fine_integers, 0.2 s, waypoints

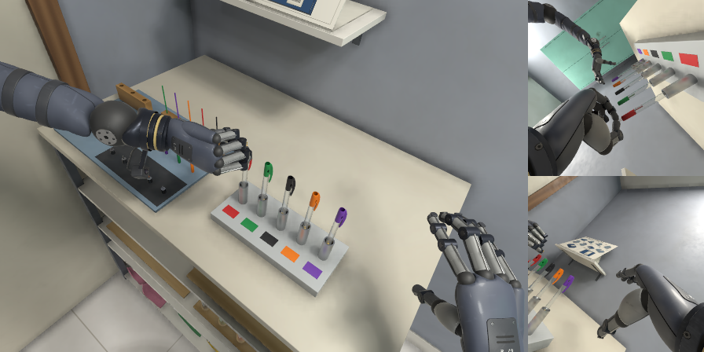R 542 -253 179, 68 60 -42, 31 28 91, 96, tips 15 -12 123, 21 106 124, 4 106 125, -13 107 122, -28 104 102. L 550 75 181, 93 -34 -12, 34 94 2, 0, tips 17 -37 107, 19 -51 108, 7 -44 70, -10 -41 62, -22 -40 56. Base. Camera 214 -182 553, 58 38 -72, 61 -79 8
54202,-25322,17916,9487,21302,13564,9600,1497,-1207,12305,2110,10568,12423,395,10636,12531,-1254,10673,12161,-2816,10439,10221,55048,7541,18140,3090,16728,-2486,0,1717,-3748,10685,1914,-5135,10827,682,-4371,6991,-1033,-4116,6190,-2158,-3992,5598,0,0,0

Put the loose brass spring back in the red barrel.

54196,-25324,17912,9491,21303,13567,9600,1492,-1200,12307,2112,10562,12425,393,10631,12533,-1256,10666,12164,-2816,10434,10224,54997,7700,17933,3087,16739,-2477,0,1737,-3990,10578,1950,-4929,10720,674,-4367,6976,-1049,-4142,6189,-2144,-3991,5627,-16,2,1
